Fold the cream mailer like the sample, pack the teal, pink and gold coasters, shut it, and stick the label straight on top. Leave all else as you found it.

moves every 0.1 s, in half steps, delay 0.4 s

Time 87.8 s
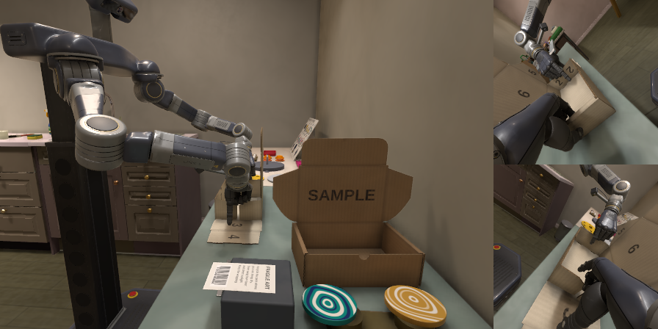C512 R488576453492599512509489599071t515488623i516606624m506543574r490540566l478539560e426513391 L497573511515599494507505600000t515462623i517442623m506455558r490457556l478458550e444513597

L498488498i500497500m500500501
Rr501501502 L500488500t500503500i500498500m500500502r500501501l500500501
R496512498 L500490500
L500492500r500500501
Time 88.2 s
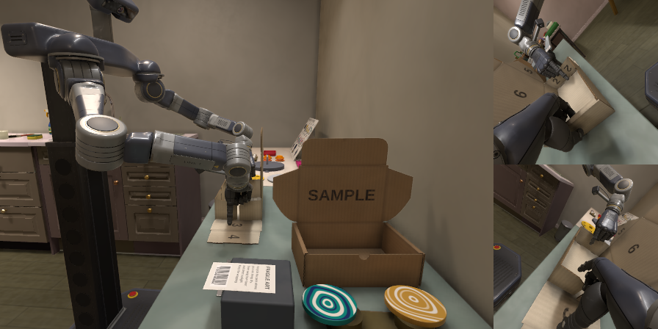C512 R488576453492599512508489599071t515488623i516606624m506543574r489539566l478539560e426513391 L497573511514599498508500600003t515464623i516438624m506455558r490457556l478458550e447511596

Li501503499
L498498502
Li501504499
Li500504499
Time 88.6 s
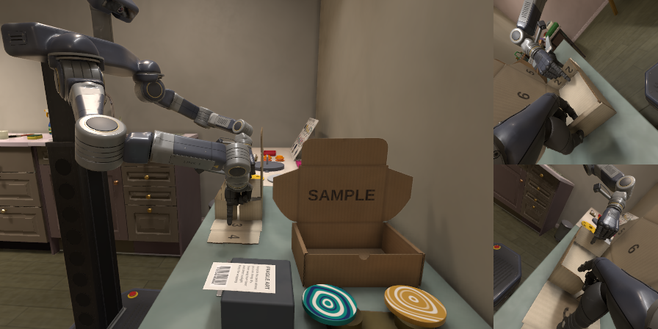C512 R488576453492599512508489599071t515488623i516606624m506543574r490540566l478539560e425513390 L497571511514599499508500600008t515467623i516433624m506455560r490458557l478458551e447510596

Li500505499
Rm500501502
Rr499501502 Li501506499
hold
Li501506499
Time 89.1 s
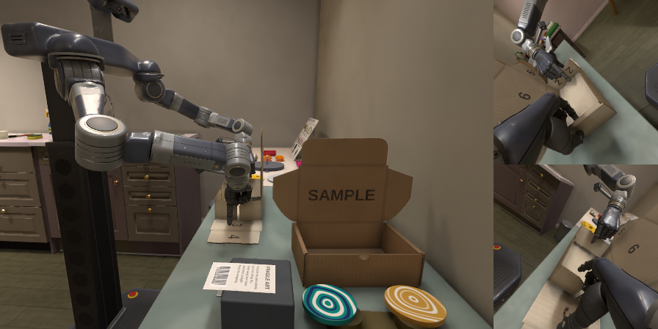C512 R488576453492599512508489599071t515488623i516606624m506543574r490540566l478539560e425513390 L497570511514599499508500600008t515468623i516433624m506455560r490457557l478458551e447509597

Rm500500501
hold
Li501506498
hold
